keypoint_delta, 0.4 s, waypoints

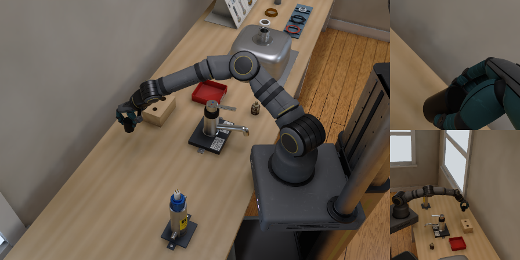R -240 1028 933, 0 100 0, -91 0 41, 30, tips 12 15 104, 18 58 105, 3 57 105. Base. Camera 1138, 0 75 66, 100 -1 0

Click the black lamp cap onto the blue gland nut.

R565409375491499511513499485t501517496i499488497m500495498 B500500500
